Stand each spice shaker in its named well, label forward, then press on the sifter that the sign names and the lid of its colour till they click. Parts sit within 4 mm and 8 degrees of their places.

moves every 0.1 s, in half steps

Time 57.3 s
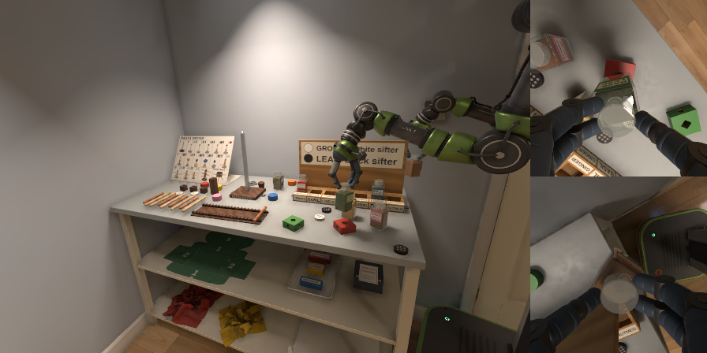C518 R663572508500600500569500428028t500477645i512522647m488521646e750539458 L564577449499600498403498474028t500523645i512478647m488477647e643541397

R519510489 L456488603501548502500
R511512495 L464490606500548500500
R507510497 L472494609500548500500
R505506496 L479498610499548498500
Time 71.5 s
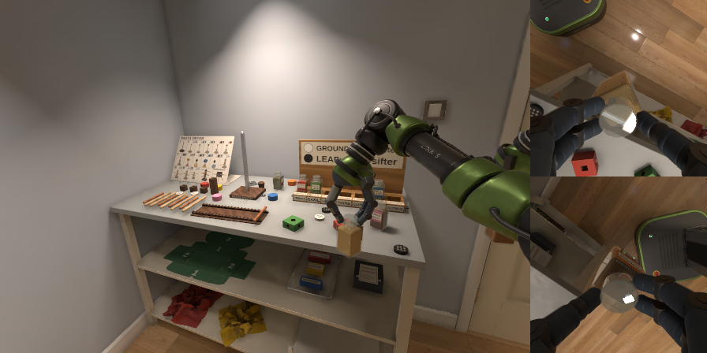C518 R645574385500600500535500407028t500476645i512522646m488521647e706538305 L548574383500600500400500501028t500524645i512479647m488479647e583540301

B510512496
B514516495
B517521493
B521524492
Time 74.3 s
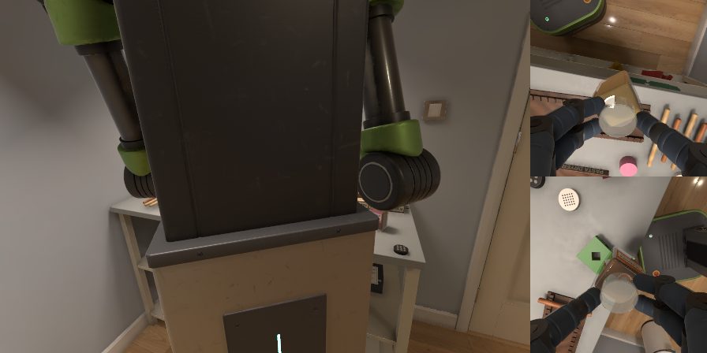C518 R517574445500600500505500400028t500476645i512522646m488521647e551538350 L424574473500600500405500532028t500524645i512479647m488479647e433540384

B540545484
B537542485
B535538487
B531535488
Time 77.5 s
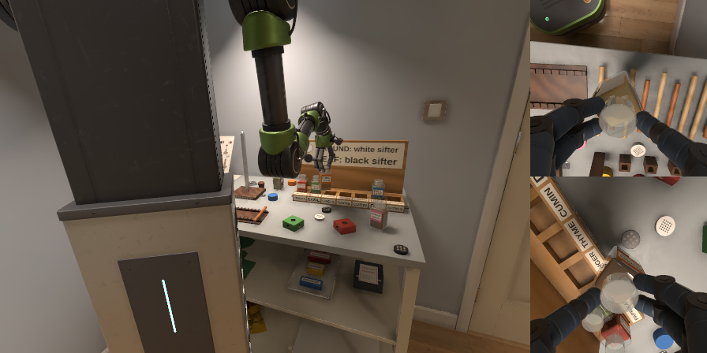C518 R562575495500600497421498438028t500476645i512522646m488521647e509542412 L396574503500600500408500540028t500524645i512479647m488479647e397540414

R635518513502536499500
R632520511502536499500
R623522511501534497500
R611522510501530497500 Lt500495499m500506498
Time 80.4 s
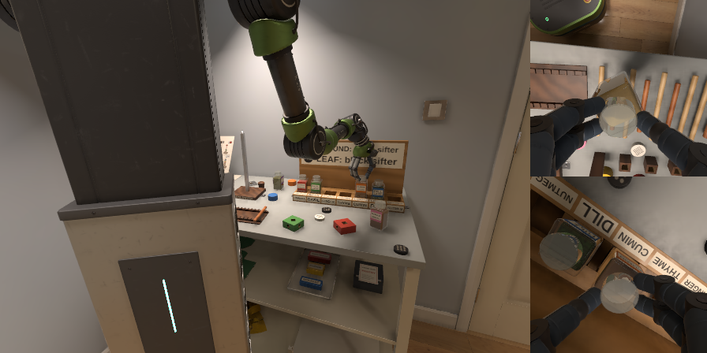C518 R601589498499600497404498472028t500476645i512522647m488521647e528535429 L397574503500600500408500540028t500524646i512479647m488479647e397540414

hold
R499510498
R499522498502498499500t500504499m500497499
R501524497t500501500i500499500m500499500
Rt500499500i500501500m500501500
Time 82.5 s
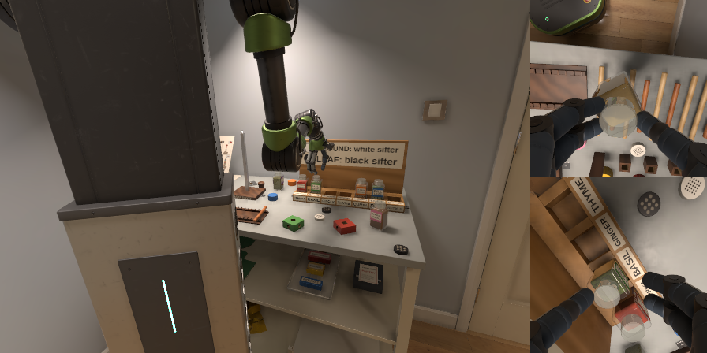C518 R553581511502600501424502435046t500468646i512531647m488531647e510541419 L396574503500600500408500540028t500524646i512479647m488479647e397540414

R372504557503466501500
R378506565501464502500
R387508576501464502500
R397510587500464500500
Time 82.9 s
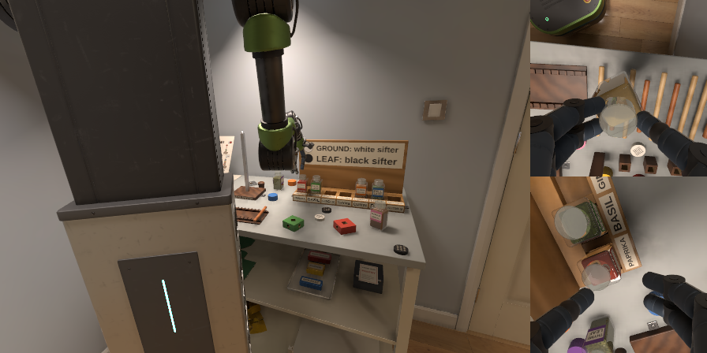C518 R533583521502600501438502421046t500468646i512531647m488531647e507540422 L396574503500600500408500540028t500524646i512479647m488479647e397540414

R409512601500464500500
R422514609499464503500
R438512611499466503500
R450512603499470503500
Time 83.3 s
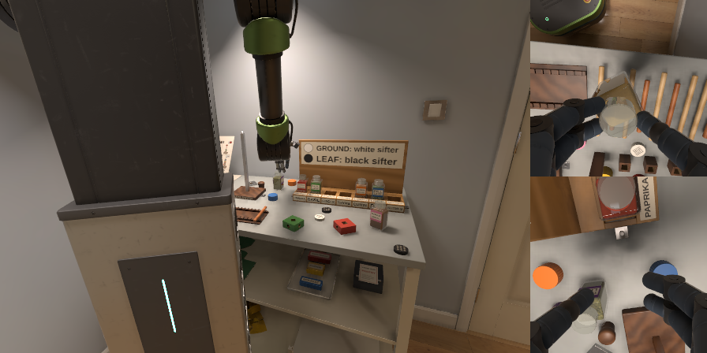C518 R519585539501600500456501410046t500468646i512531647m488531647e505535437 L396574503500600500408500540028t500524646i512479647m488479647e397540414

R464510591501476502500
R472508574501480502500
R481504556501486502500
R485502540501490502500
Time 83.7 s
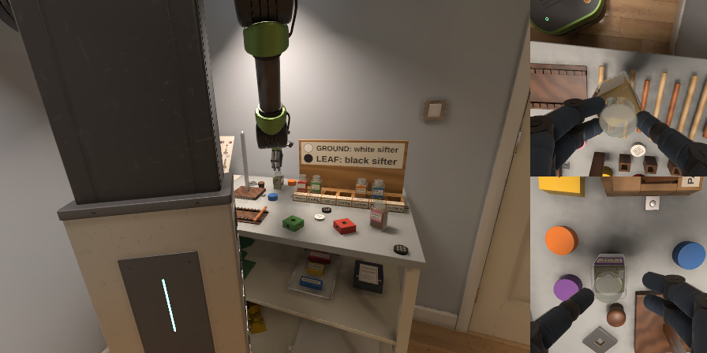C518 R513587553500600500468500405046t500468646i512531647m488531647e504528450 L396574503500600500408500540028t500524646i512479647m488479647e397540414

R492500521
hold
hold
hold
hold
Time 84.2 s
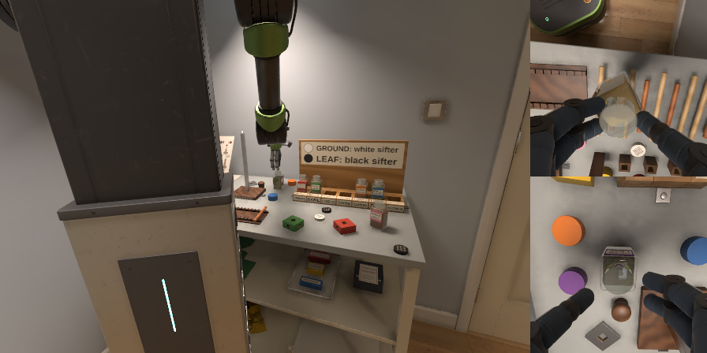C518 R512587556500600500470500405046t500468646i512531647m488531647e504527453 L396574503500600500408500540028t500524646i512479647m488479647e397540413

hold
R502498499
R502498499500498500500 Lt500493498i500504499m500504499
hold
hold
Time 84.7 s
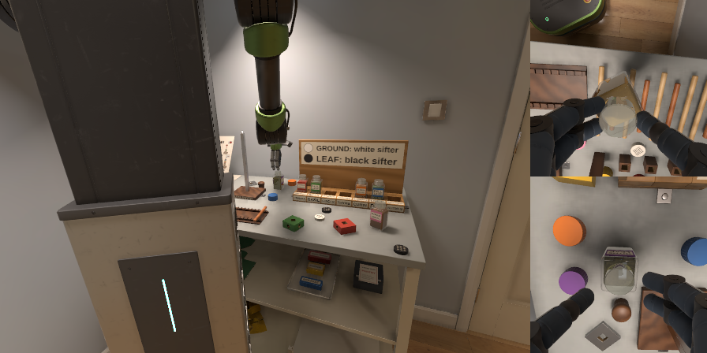C518 R513587556499600500470500405046t500468646i512531647m488531647e504526453 L396574503500600500408500540028t500524645i512479647m488479647e397540414

hold
R500516496
R500532496502500499500
R500544496
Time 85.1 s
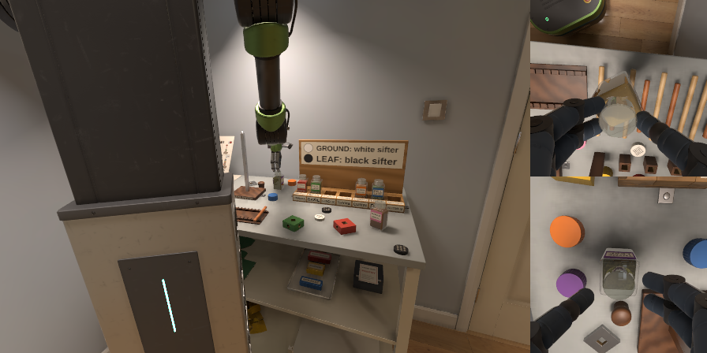C518 R513591556500600500470500404046t500468646i512531647m488531647e504526453 L396574503500600500408500540028t500524645i512479647m488479647e397540414

R499542498t500504500i500495500m500495500
R499530498t500505500i500494500
Rt500505500i500494500m500495500
Rt500505500i500494500m500494500
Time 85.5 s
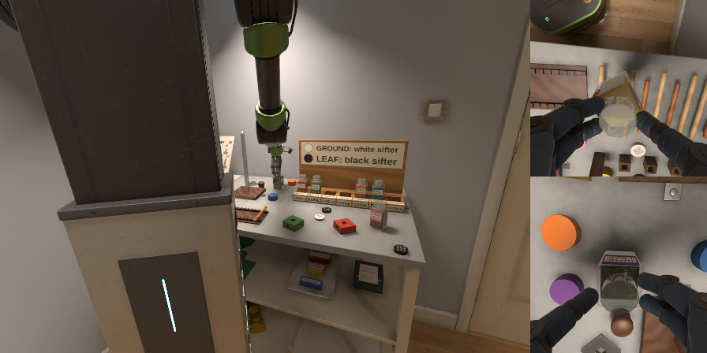C518 R513596556500600500470500404036t500472646i512526647m488526647e504526453 L396574503500600500408500540028t500524645i512479647m488479647e397540414

Rt500505500i500494500m500495500
Rt500505500i500499499m500495500
Rt500501500m500494500
Rm500495500
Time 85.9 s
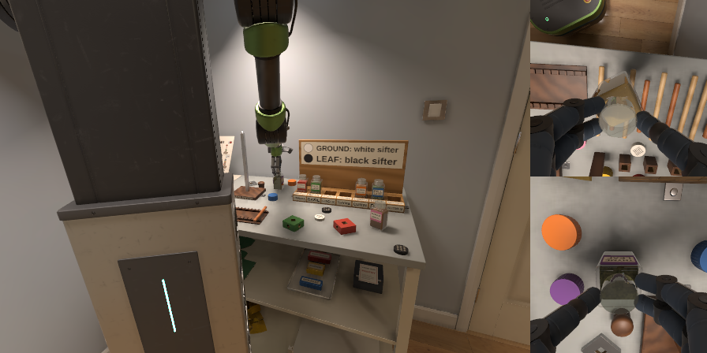C518 R513596556500600501470500404030t500475646i512524647m488521647e504526453 L396574503500600500408500540028t500524645i512479647m488479647e397540414

Rt500503499i500498499m500498499
Rt500508498i500495499m500498499
Rm500498498
R498490496m500496498
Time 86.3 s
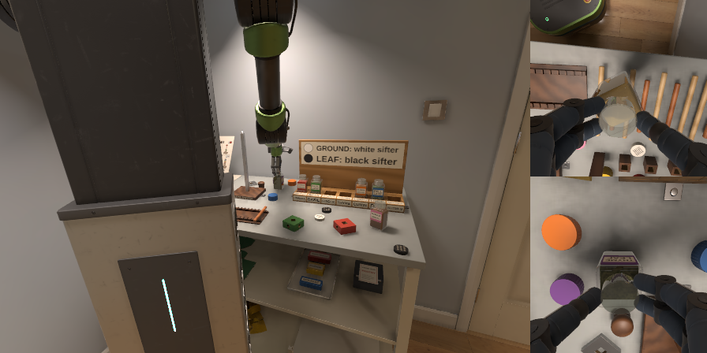C518 R513596556500600501470500404028t500477645i512522646m488522647e504526453 L396574503500600500408500540028t500524645i512479647m488479647e397540414

R498478496t500504499
R499456498t500503499m500496499
R499442498
R499448498
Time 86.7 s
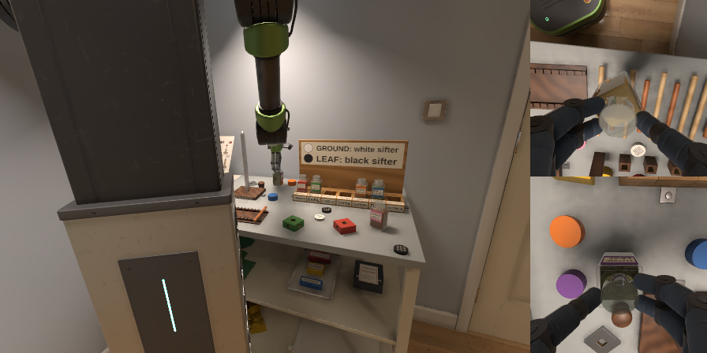C518 R513591556500600501470501404028t500476645i512522646m488522646e504527452 L396574503500600500408500540028t500524645i512479647m488479647e397540414

Rt500504499
Rt500505498m500496499
Rt500506498i500496499m500495499
hold
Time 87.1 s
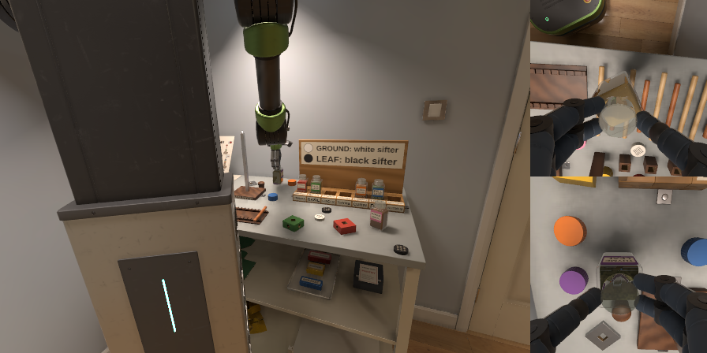C518 R513587556500600501470500404028t500477645i512522646m488522646e504527452 L396574503500600500408500540028t500524645i512479647m488479647e397540414

Rt500505499
R503488488500504500500
R507476471500512500500
R515458450500522500500
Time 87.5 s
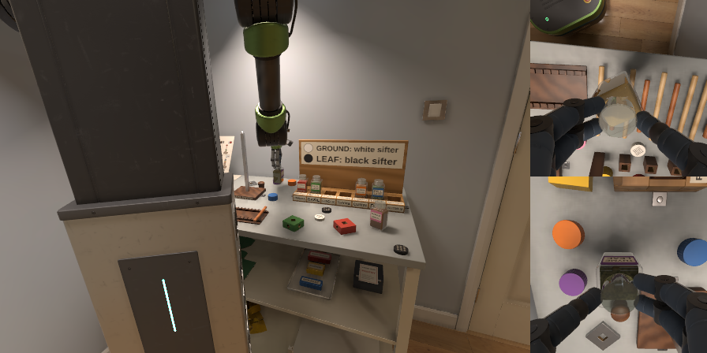C518 R513585554500600501467500406028t500477645i512522646m488522647e504528451 L396574503500600500408500540028t500524645i512479647m488479647e397540414

R519442430500532500500
R528430415499540498500
R532424405499546498500
R539424402499548498500
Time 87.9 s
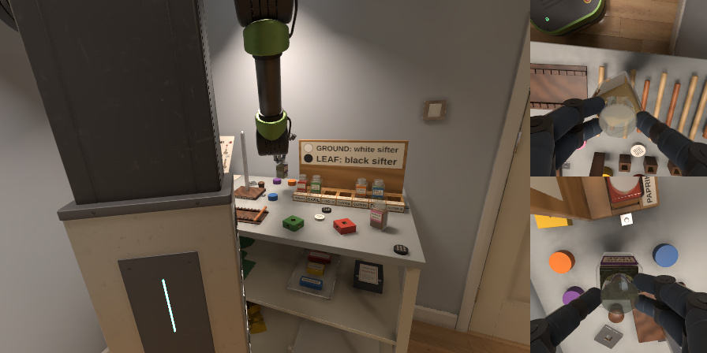C518 R518574541500600501447501415028t500477645i512522646m488522647e504533441 L396574503500600500408500540028t500524645i512479647m488479647e397540413

R547426403498550501500
R557432407498550501500
R569440415498550501500
R579452421497550499500
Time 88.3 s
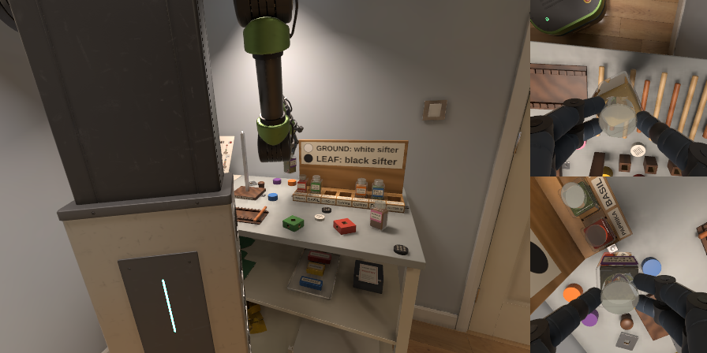C518 R528564526500600501425500433028t500477645i512522646m488522647e506537433 L396574503500600500408500540028t500524645i512479647m488479647e397540414

R590462427497550499500
R597474433496550500500
R601486438497550499500
R604496443498550501500
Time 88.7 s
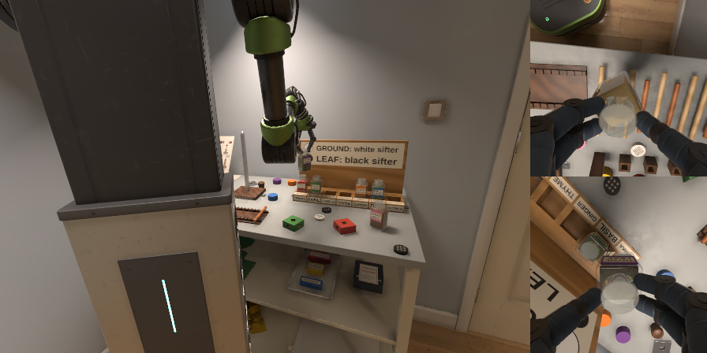C518 R544560515500600499409500457028t500477645i512522646m488522647e509538430 L396574503500600500408500540028t500524645i512479647m488479647e397540414

R606504449497548499500
R606516453497548499500
R605526460497548499500
R601542466498550501500
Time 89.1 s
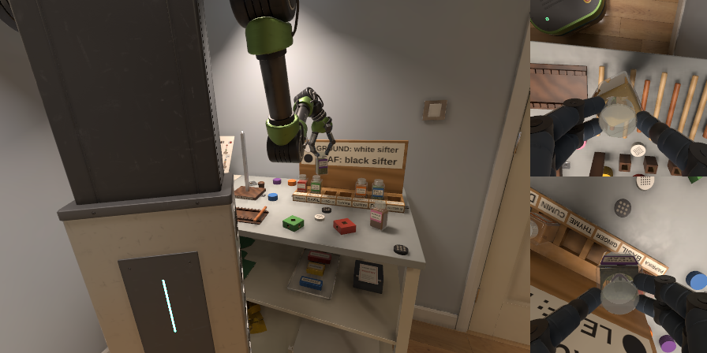C518 R561563508499600498401499484028t500477645i512522646m488522647e514537430 L397574503500600500408500540028t500524645i512479647m488479647e397540414

R598554474498550501500
R591564479500548500500
R584568487500546500500
R574566489500542500500
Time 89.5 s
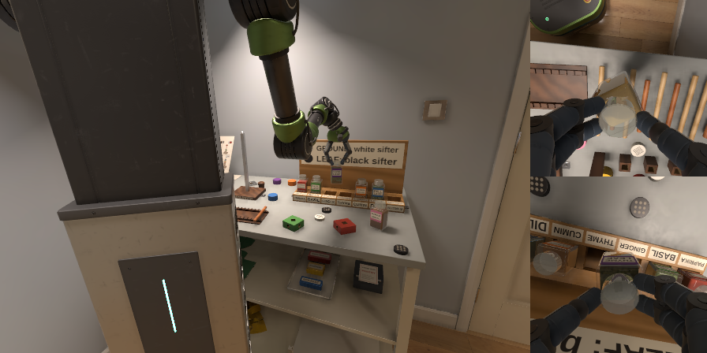C518 R577574505497600498401498512028t500477645i512522646m488522647e520535432 L397574503500600500408500540028t500524645i512479647m488479647e397540414

R562558492500536500500
R550548493500528500500
R535536495500522500500
R523522497500514500500
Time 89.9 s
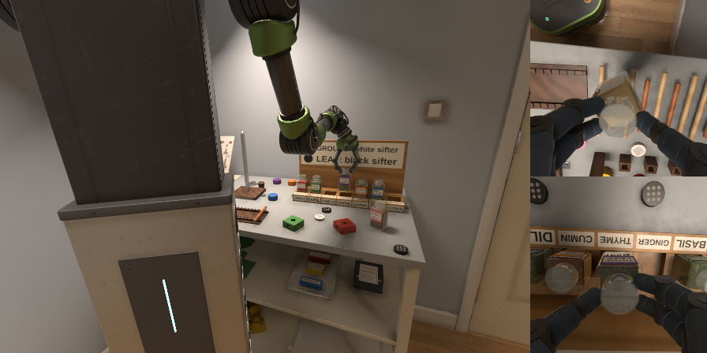C518 R585582504496600498404497527028t500477645i512522646m488522647e525533436 L397574503500600500408500540028t500524645i512479647m488479647e397540414

R512510497499508498500
hold
hold
hold
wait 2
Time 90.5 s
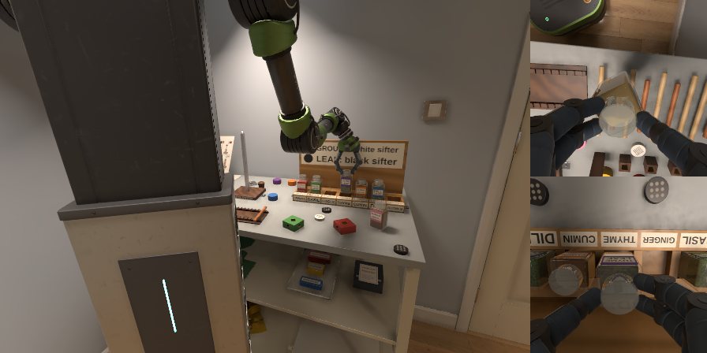C518 R586584504497600498405498530028t500477645i512522646m488522647e526532437 L397574503500600500408500540028t500524645i512479647m488479647e397540414

R497496499
R496496500
hold
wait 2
R497504497503500501500
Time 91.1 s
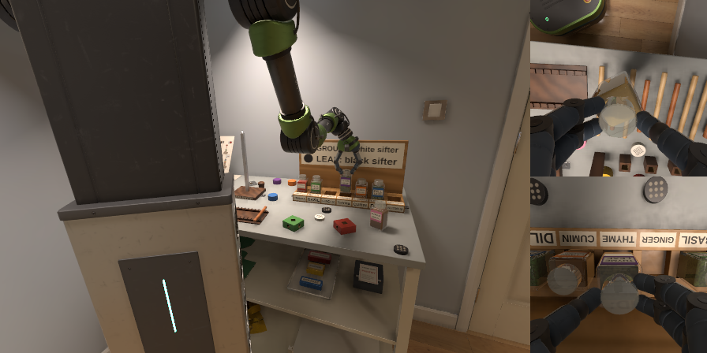C518 R586584504497600498405498530028t500477645i512522646m488522647e526532437 L397574503500600500408500540028t500524645i512479647m488479647e397540414

R498514496
R498518496
R498518496502500499500
R498518496
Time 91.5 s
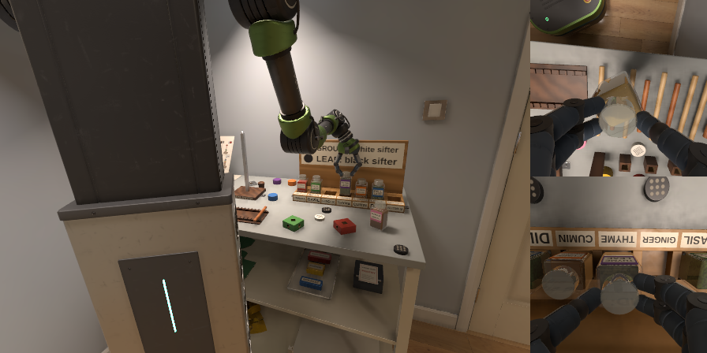C518 R586586504496600499405497530028t500477645i512522646m488522647e525532436 L397574503500600500408500540028t500524645i512479647m488479647e397540414

R497518497
R497512497
hold
R498500496
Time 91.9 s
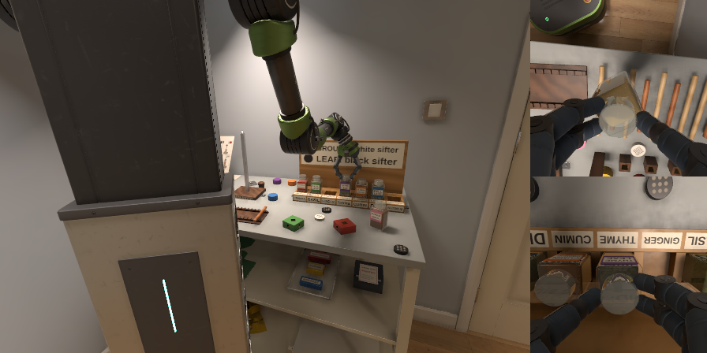C518 R586589504497600499405497530028t500477645i512522646m488522647e525533436 L397574503500600500408500540028t500524645i512479647m488479647e397540414

hold
hold
hold
R499508498
R499520498t500503499m500496499
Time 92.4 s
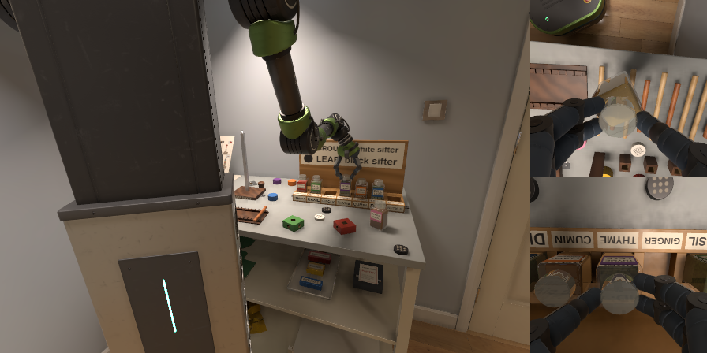C518 R586590504497600500405497530028t500477645i512522646m488522647e525533436 L397574503500600500408500540028t500524645i512479647m488479647e397540414

R499520498498500501500t500501500i500499500m500499500
R499512498t500499500i500501500m500501500
Rt500498500i500502500m500502500
R497496499t500497500i500504500m500504500
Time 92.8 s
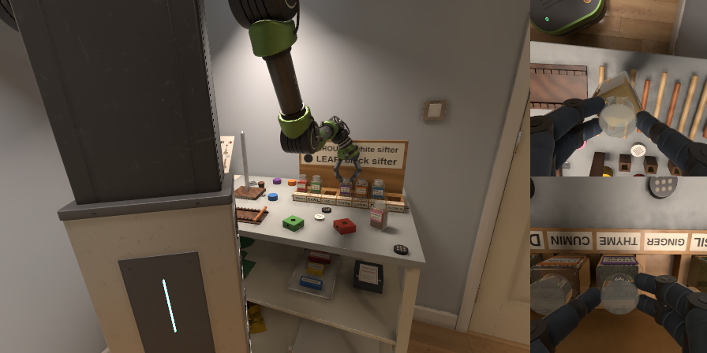C518 R586593504496600499405497530030t500476645i512523646m488523647e526532437 L397574503500600500408500540028t500524645i512479647m488479647e397540414

R497476499t500496500i500505500m500505500
R497456497t500495500i500505500m500506500
R486442498502498499500
R471438500502494499500t500496500i500503500m500504500
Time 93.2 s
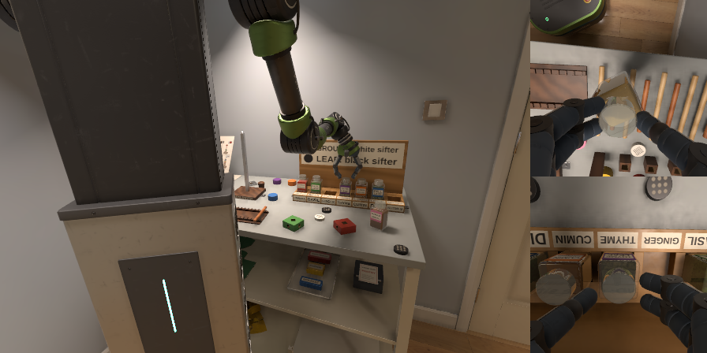C518 R586588504497600499405497530041t500470645i512529646m488528647e525533436 L397574503500600500408500540028t500524645i512479647m488479647e397540414

R448432501501490497500t500497500i500503500m500503500
R431424502501486497500
R414416503501482497500
R406412505501480497500
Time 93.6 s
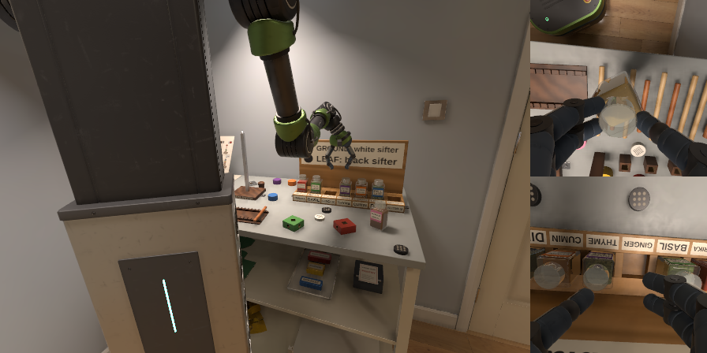C518 R578578505498600500403498525046t500468645i512531646m488531647e520535434 L397574503500600500408500540028t500524645i512479647m488479647e397540414

R402412506501480497500
R408420504499482498500
R422438502500486500500
R444462501500490500500
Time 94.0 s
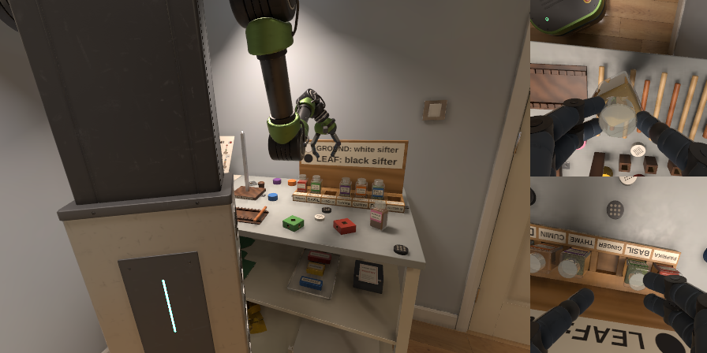C518 R561562506500600500401500513046t500468645i512531646m488531647e515536432 L396574503500600500408500540028t500524645i512479647m488479647e397540414

R464486498
R479500498500496500500
R488506499
R491506500
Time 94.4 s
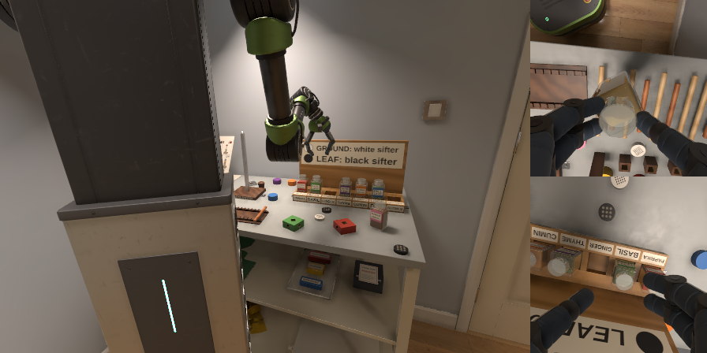C518 R556561506500600500400500510046t500468645i512531646m488531647e513537431 L396574503500600500408500540028t500524645i512479647m488479647e397540414

hold
R497502497
hold
hold
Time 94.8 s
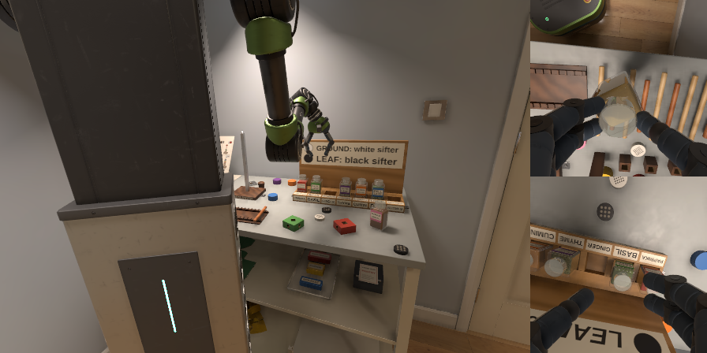C518 R555562506500600500400500510046t500468645i512531646m488531647e513537431 L396574503500600500408500540028t500524645i512479647m488479647e397540414

R499498498
hold
B500501498
B500502493
B500503485
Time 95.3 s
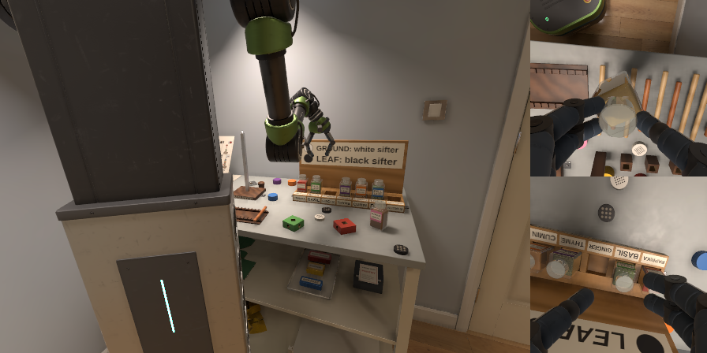C518 R557562505500600500401500511046t500468645i512531646m488531647e513537431 L398574504500600500409500541028t500524645i512479647m488479647e397540414

B500504476
B499506468
B499508460
B499509452
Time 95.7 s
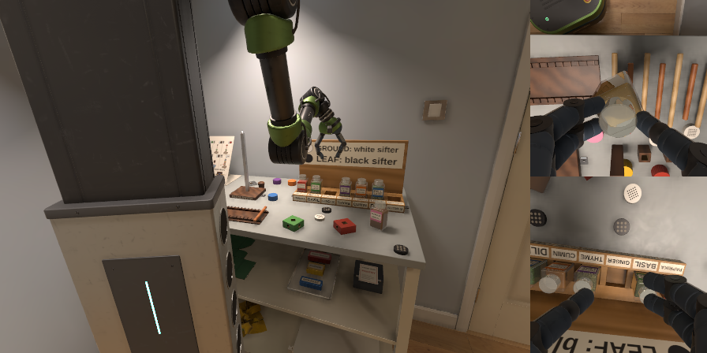C518 R566562494500600500402500520046t500468645i512531646m488531647e515537425 L408574508500600500413500550028t500524645i512479647m488479647e398540418

B499510445
B498512439
B498513434
B499514428
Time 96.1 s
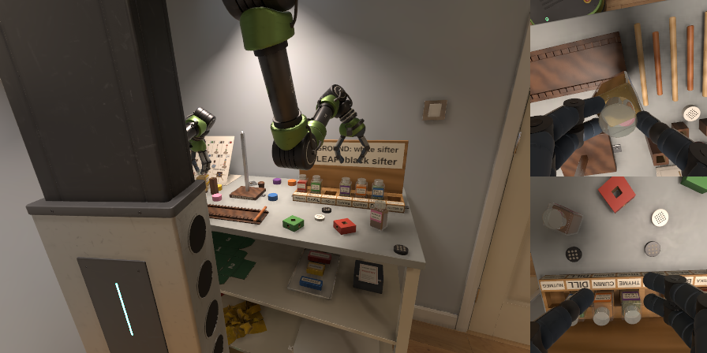C518 R581562470500600500407500538046t500468645i512531646m488531647e518537412 L427574512500600500423500564028t500524645i512479647m488479647e402540425

B499514423
B499515419
B499516416
B499517414
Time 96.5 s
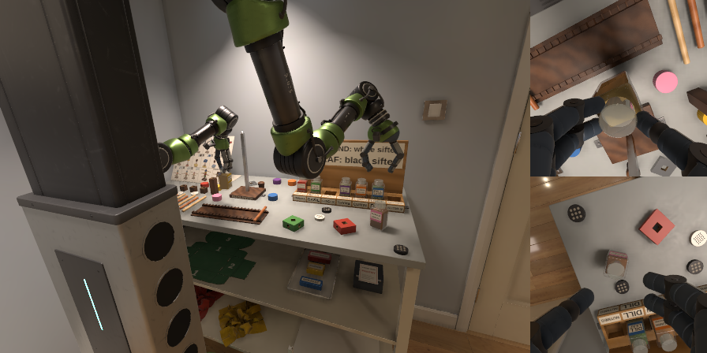C518 R593562436500600500419500558047t500468645i512531646m488531647e519537395 L454574513500600500440500580028t500524645i512479647m488479647e408540434

B498517413
B498517412
B499517412
B499516413
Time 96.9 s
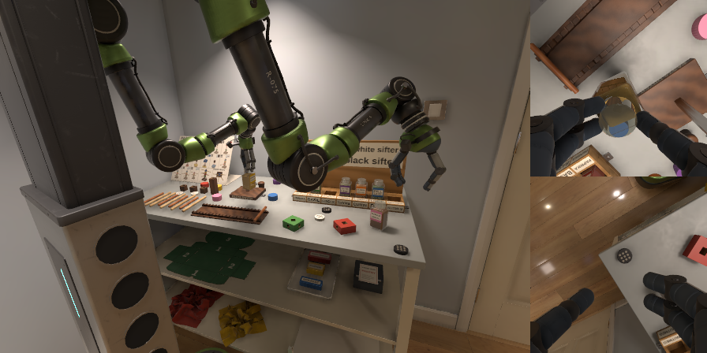C518 R597562398500600500436500576047t500468645i512531646m488531647e514537376 L481574506500600500462500593028t500524645i512479647m488479647e417540441

B499516415
B499516417
B499515420
B498514425
